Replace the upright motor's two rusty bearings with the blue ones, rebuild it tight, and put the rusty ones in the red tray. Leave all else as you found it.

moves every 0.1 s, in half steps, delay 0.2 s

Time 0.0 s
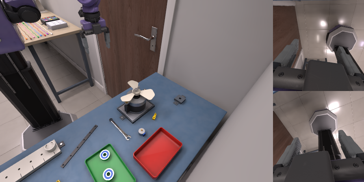C543 R359554354500600500416500446094e283503318 L451577411500600500416500446094e379480406

hold
L496502497500502502500
L479514491498506512500
L449530476494518527500e530490533
L411544457489532547500e552482558
L376544438481548564500e572480587
L353532426476564571500e584484605
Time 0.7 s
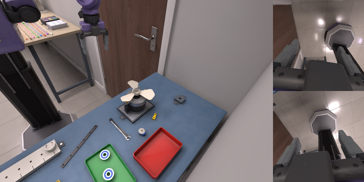C543 R359554353500600500416500446094e283503318 L447579409493600499414494450094e380480406

L346508421470574570500e588492616
L355484425469578564500e584500617
L378466436469572550500e574506606
L408462452473558536500e558510585
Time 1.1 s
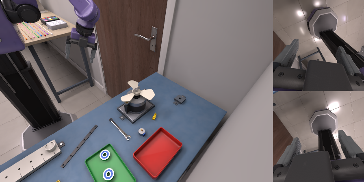C543 R360554354500600500416500446094e283503318 L427585399459591495411459480094e390477420

L441470471481538521500e538510556
L470482486488522512500
L487492494
hold
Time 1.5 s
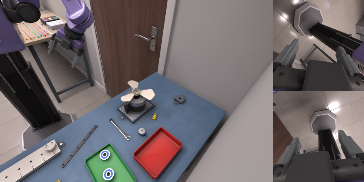C543 R360554354500600500416500446094e283503318 L414580392442581499419442511094e400477433

hold
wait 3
L494504497500504502500
L487510490495510505500e521512507
L476516482491520509500e540524516
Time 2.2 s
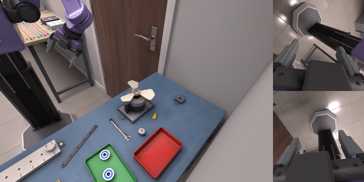C543 R359554354500600500416500446094e283503318 L413579392440580499420441514094e401478435

L466522471482528512500e559536527
L457524461474536514500e576552535
L451524450463542517500e587568543
L450516440453546517500e596584552
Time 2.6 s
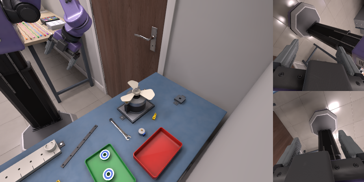C543 R359554354500600500416500446094e283503318 L410581390438578501424439522094e405481437

L454506429443544514500e596600562
L463492422434540511500e591612570
L478480416426532506500e582622576
L496466417423522503500e569628581
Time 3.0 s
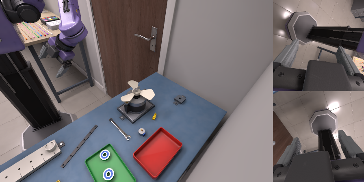C543 R359554354500600500416500446094e283503318 L403584382431573501437440550094e419491443

L515456421423512499500e554630585
L534448430428504496500e539624580
L549448442434496493500e524612574
L555450453443492490500e513598566
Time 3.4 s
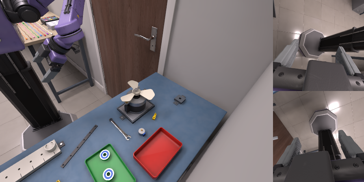C543 R360554354500600500416500446094e283503318 L400581370428568485449463577094e430509454

L553458467453490491500e506584553
L544466478465490493500
L530478488479492495500
hold
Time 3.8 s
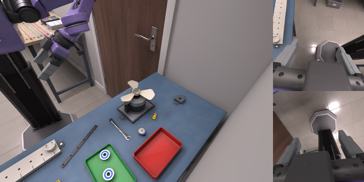C543 R360554354500600500416500446094e283503318 L407573362432563463446491584094e433524464

L507496497
hold
hold
hold
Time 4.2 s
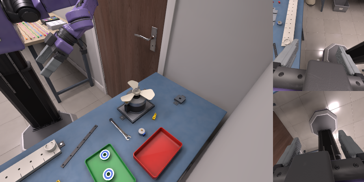C543 R360554354500600500416500446094e283503318 L411571360434560455443500582094e433529467

B501500502
B504500508
B508500519
L502500500 B514500532
B519501544
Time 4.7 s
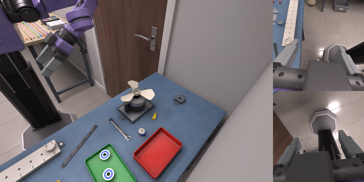C543 R360554354500600500416500445094e284503317 L412571361435560454443500582094e433529468

B524501555
R504500501 L504502501 B527502564
B531502571
R502500502 L502500502 B534502577
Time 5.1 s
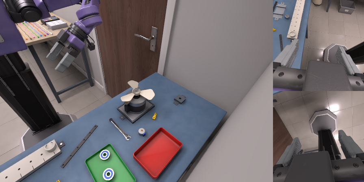C543 R371554354500600500423500436094e300503310 L422571367440561447434500575094e431529476

B536503581
B537503585
B538503587
B538503584
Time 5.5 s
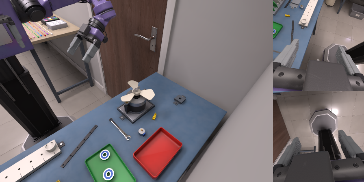C543 R392554360500600500438500422094e332503302 L439571383452560436420500560094e426530491

B537503583
B534503579
B532502572
B529502565
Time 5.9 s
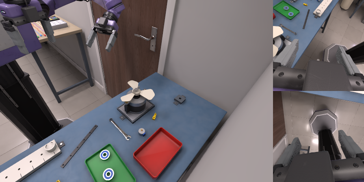C543 R415554371500600500458500409094e370503300 L455571404469560427408500539094e416530507

B525502556
B520501548
B515501535
L496498497 B510501523
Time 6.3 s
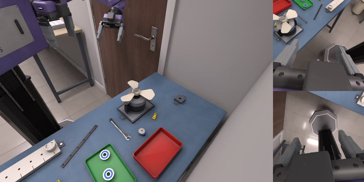C543 R430554383500600500475500403094e399503305 L464571424483560422402500521094e406530517

R496498497 B506501512
R497498495 L499498496 B508501496
B520500478
L503500494 B537499459
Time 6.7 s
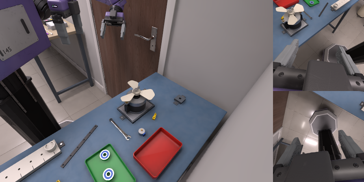C543 R436554389500600500483500402094e410503309 L466571432489560421401500514094e401529520

R511504494 B551498444
B558497438
B558497437
B551498444
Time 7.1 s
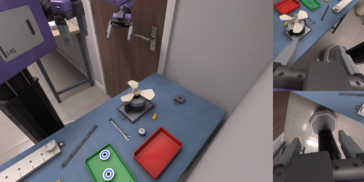C543 R445554379501600499474500403094e414502301 L479570419482560422403500522094e424529512

B537499458
B520499476
hold
L493496509
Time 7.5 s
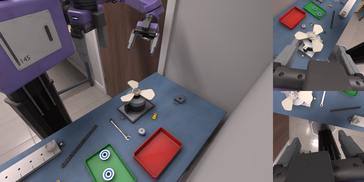C543 R464555358499600500460500408094e419503287 L503571392470561426407499537094e460529494

L495498507
L500500502
hold
hold
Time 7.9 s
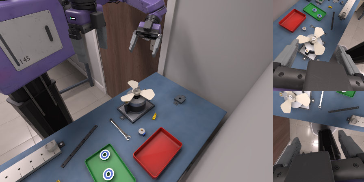C543 R463554357500600500459500409094e418503285 L503570391469560426408500538094e463529492

R500500500
hold
hold
hold
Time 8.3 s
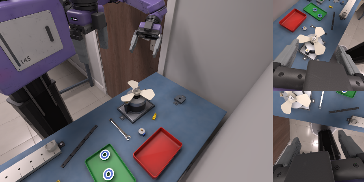C543 R464554357500600500459500409094e419503286 L503571390469560426408500538094e463529492

hold
R500502498 L500502498
R498512500e500512500 L500512500e500512500
R498530500e500530500 L498530500e500530500
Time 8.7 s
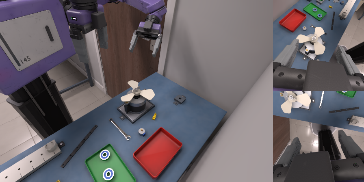C543 R463554357500600500459500409094e419503286 L503571391470560426408500538094e463529492

R500550500e500548500 L500550500e500548500
R502566500e502562498 L500566500e500560500
R502570500e502566498 L500570500e500562500
R500570500e502566498 L500568500e500562500
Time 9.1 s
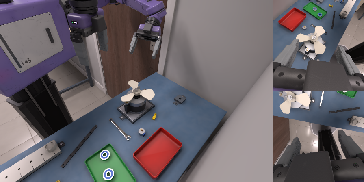C543 R463558357500600500459500409094e419506286 L503574391470560426408500538094e463532492

R498558500e500560500 L500558500e500562500
R498540500e498546502 L500540500e500552500
L500522500e500534500
hold
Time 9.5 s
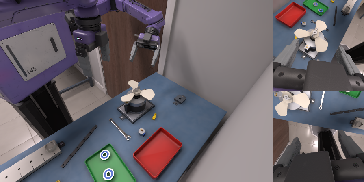C543 R463568357500600500459500409094e419515285 L503584391470560426408500538094e463541492

hold
hold
R508504503500534500460
R519506507500570500460
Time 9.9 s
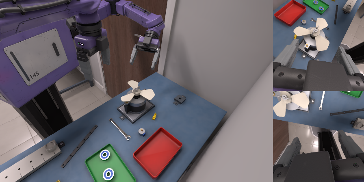C543 R463570357500600500459500409094e419519286 L503587391469560426408500538094e463545492

R531508511500612500460
R539510512500640500483
R544512514500660500500
R546514515500668500500
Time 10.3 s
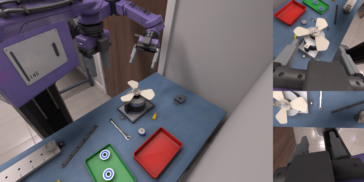C543 R465571358500600500437500422045e420519287 L503587391470560426408500538094e463545492

R546514515500672500500
R546514515500674500500
R546516515500674500500
R546516515500674500500
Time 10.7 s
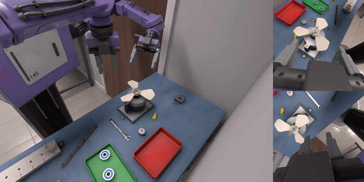C543 R472573360500600500400500492037e424521291 L503587391470560426408500538094e463545492

R546518515500674500500
R546518515500674500500
R544518514500674500500
R544518514500674500500
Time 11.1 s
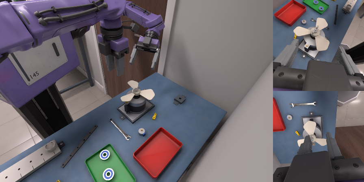C543 R479575362499600500430500572037e428523295 L503587391470560426408500538094e463545492

R544520514498674500500
R544520514498674500500
R544522514498674500500
R544524514500674500500
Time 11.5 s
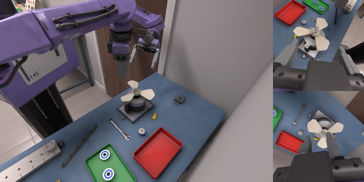C543 R485578364500600500511500599037e431526300 L503587391470560426408500538094e463545492

R542526514500674500500
R540528514500674500500
R537532511500674500500
R533536511498674500500
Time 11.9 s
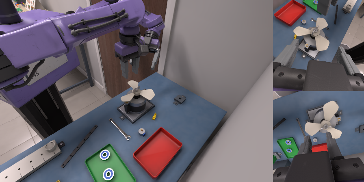C543 R492581366500600500584500555037e435530305 L503587391470560426408500538094e463545492

R527538508500668500500
R519540507500656500500
R514542504500614500500
R506542503500570500500
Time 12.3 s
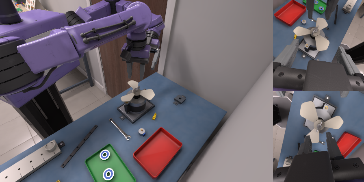C543 R497586368500600500596500471037e437535309 L503587391470560426408500538094e463545492

R502534500
hold
hold
hold
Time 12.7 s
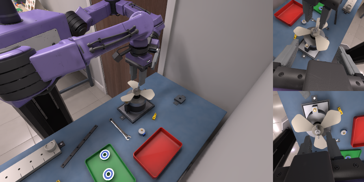C543 R499592369500600500570500429037e439540310 L503587391470560426408500538094e463545492

hold
hold
R496506499500498500500 L508518513500500500460
R492516499 L513536522500500500460
R492532499 L508546511500500500460
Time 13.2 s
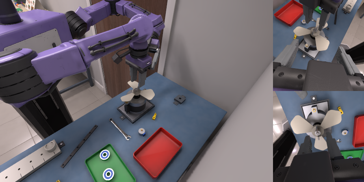C543 R499593369500600500569500428037e439541309 L503587391470560426408500538094e463545492

R494548499 L499544490500500500482
R498554500 L493532479
R498552498
R498538498
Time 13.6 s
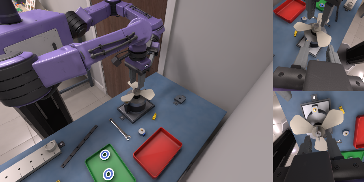C543 R498597369500600500570500428037e439542308 L504592392469560426408500538043e463547492

hold
hold
hold
hold
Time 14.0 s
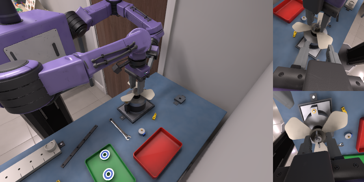C543 R498603368500600500570500428037e440546307 L504594390469560426408500538043e465546491

R500500500
R500500500500498500462
hold
hold
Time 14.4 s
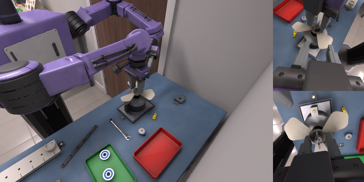C543 R498604368500600500570500428032e440546307 L504595390469560426408500538043e465546491

R500500500500500500500
R500500500500496500500
R500502500500468500500
R500504500500436500500
R500504500500408500500
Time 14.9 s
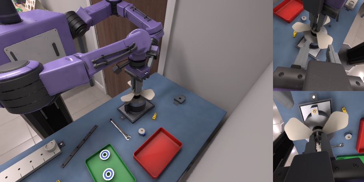C543 R498604368500600500570500429015e440546308 L504595390469560426408500538043e465546491

R500504500500392500500
R500504500500386500500
R502504500500384500500
R502504500500384500500
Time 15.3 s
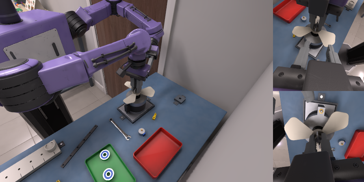C543 R498604368500600500591500459015e440545308 L503594390470560426408500538043e465546491

R502504500500384500500 L500502498
R500504500500384500500 L494512483
R500504500500388500500 L488524468
R500504500500414500500 L484540457
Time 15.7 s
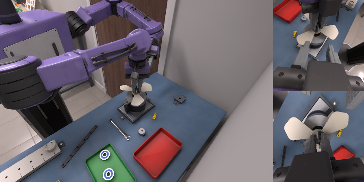C543 R498604368500600500599500515015e439544308 L503594390470560426408500538043e465546491

L484552457
L487558466498498500500
L491558478
L495544489
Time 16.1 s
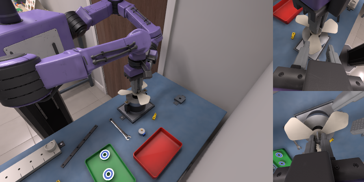C543 R498604368500600500580500559015e439543309 L502599385469560426408500538043e468544488

L499528496
hold
hold
hold
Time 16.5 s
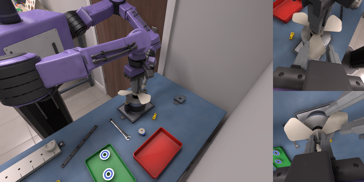C543 R498604369500600500578500563015e439542309 L501605382471559425407501537043e470544486

L498512500
R503504496500494500500
R503504496502456500500
R503504496502410500500
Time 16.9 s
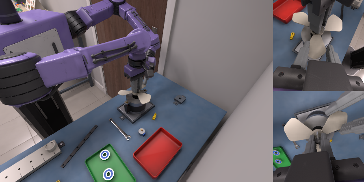C543 R498604369500600499578500563015e439542309 L501605382471559425407502537043e470544487

R502504498502372500500
R500504498500350500500
R498504500500342500500
R498504500500336500500
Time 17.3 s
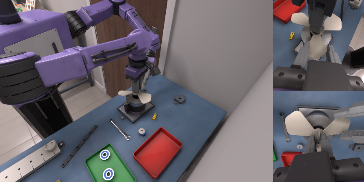C543 R498604369500600500546500589015e439542309 L501605382471559425407502537043e470544487

R498504498500332500500
R498502498500332500500
R498502498500334498500
R498502498500334500500
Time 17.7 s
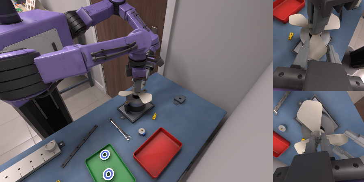C543 R498604369500600500469500595014e439541310 L500605382470559425407501538044e470544487

R498502498500334500500 L504510501504500501500
R498502498500334500500
R499502496500334500500
R499502496500334500500
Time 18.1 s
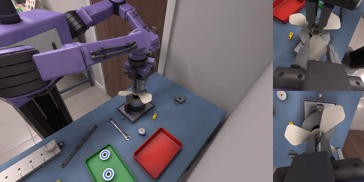C543 R498604369500600500409500542014e439539310 L500606382470559425407501538043e470544487

R499502496502334498500
R501502496500334498500 L504508501
R501502496502336498500
R501502496500336498500
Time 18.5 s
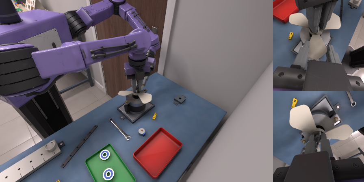C543 R498604369500600500408499462014e439538311 L500606382470559425407501538043e470544486

R501502496500336500500
R501502496500342498500
R500502498500380498500
hold
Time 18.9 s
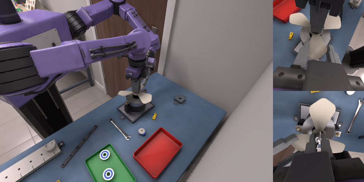C543 R497604369500600500465500406014e438538311 L500606382470559425407501538043e470544486

R502502498500464498500
hold
hold
hold
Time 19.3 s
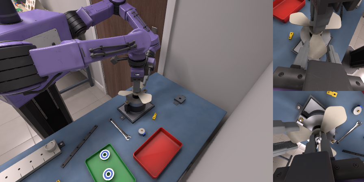C543 R497604369500600500505500400014e438537311 L500606382470560425407501538043e470544486

hold
L502500498500500500500
hold
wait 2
L500500500500500500500
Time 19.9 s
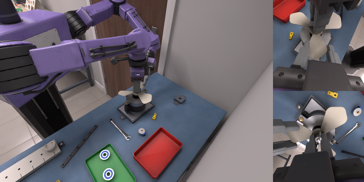C543 R498604369500600500506500400014e438537311 L500606382470559425407502538043e470544486

R500502500500500500500
hold
hold
L500500500500500500500
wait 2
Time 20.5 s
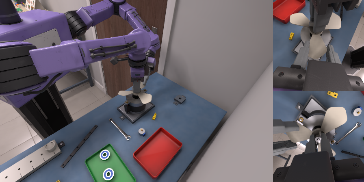C543 R498604368500600500506500400014e438537310 L500606382471559425408502538043e470544487

hold
hold
R500502500500500500534 L500500500500500500506
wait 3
R500500500500520500500 L503492508504500503500
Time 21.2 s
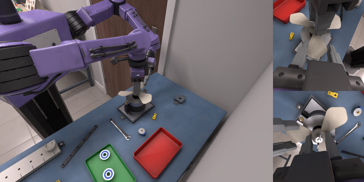C543 R498604369500600500506500400048e438537310 L500606382471559425408502538049e470544487

R500500500500564500500 L512474528
R500500500500610500500 L535462554520490499500
R500500500500642500500 L573460583552470487500
R500500500500656500500 L613466601588450480500
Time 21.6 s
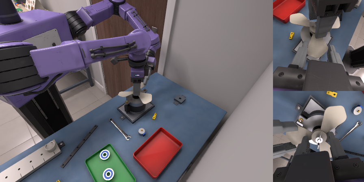C543 R498604369500600500499500400048e438537310 L501605383470560426408501538049e469544487

R500500500500662500500 L649472600617434476500
R500500498500664500500 L667474589626430482500e541318342
R501500496500666500500 L663472572621432489500
R501500496500666500500 L632472549598446494500
